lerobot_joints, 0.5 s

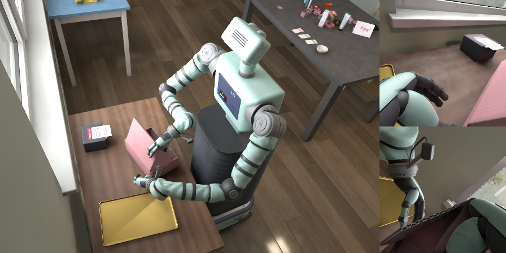R joints 44 22 -64 119 24 -109 106, 433 18 157, 37 8 -93, 91 14 38, 56, tips 13 6 105, 17 76 106, 3 73 105. L joints 35 23 -23 77 92 -73 41, 508 59 80, -40 -67 -62, -92 32 23, 40, tips 12 -13 105, 18 -66 105, 3 -66 105. Torso joints 276. Base. Camera 725 784 1302, -33 -57 -75, -90 42 8
{"right_j1.pos": 43.9, "right_j2.pos": 22.0, "right_j3.pos": -63.6, "right_j4.pos": 118.5, "right_j5.pos": 23.7, "right_j6.pos": -108.9, "right_j7.pos": 105.8, "right_grip.pos": 69, "right_thumb_x.pos": 13.4, "right_thumb_y.pos": 5.9, "right_thumb_z.pos": 104.6, "right_index_x.pos": 17.3, "right_index_y.pos": 75.7, "right_index_z.pos": 105.7, "right_middle_x.pos": 3.5, "right_middle_y.pos": 73.3, "right_middle_z.pos": 105.1, "left_j1.pos": 34.7, "left_j2.pos": 22.8, "left_j3.pos": -22.9, "left_j4.pos": 76.7, "left_j5.pos": 91.8, "left_j6.pos": -73.3, "left_j7.pos": 40.8, "left_grip.pos": 49, "left_thumb_x.pos": 12.5, "left_thumb_y.pos": -13.4, "left_thumb_z.pos": 104.6, "left_index_x.pos": 17.9, "left_index_y.pos": -65.8, "left_index_z.pos": 105.2, "left_middle_x.pos": 3.3, "left_middle_y.pos": -65.6, "left_middle_z.pos": 105.4, "t1.pos": 276.3, "forward.pos": 0.0, "left.pos": 0.0, "turn_left.pos": 0.0}

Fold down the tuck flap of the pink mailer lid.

{"right_j1.pos": 43.9, "right_j2.pos": 22.0, "right_j3.pos": -63.6, "right_j4.pos": 118.7, "right_j5.pos": 23.3, "right_j6.pos": -109.0, "right_j7.pos": 105.7, "right_grip.pos": 87, "right_thumb_x.pos": 12.7, "right_thumb_y.pos": -3.2, "right_thumb_z.pos": 104.5, "right_index_x.pos": 17.3, "right_index_y.pos": 87.7, "right_index_z.pos": 104.7, "right_middle_x.pos": 3.5, "right_middle_y.pos": 82.8, "right_middle_z.pos": 105.1, "left_j1.pos": 34.7, "left_j2.pos": 22.8, "left_j3.pos": -22.9, "left_j4.pos": 76.7, "left_j5.pos": 91.7, "left_j6.pos": -73.2, "left_j7.pos": 40.8, "left_grip.pos": 49, "left_thumb_x.pos": 12.3, "left_thumb_y.pos": -13.4, "left_thumb_z.pos": 104.6, "left_index_x.pos": 17.8, "left_index_y.pos": -65.9, "left_index_z.pos": 105.3, "left_middle_x.pos": 3.3, "left_middle_y.pos": -65.5, "left_middle_z.pos": 105.4, "t1.pos": 276.5, "forward.pos": 0.0, "left.pos": -0.1, "turn_left.pos": 0.0}
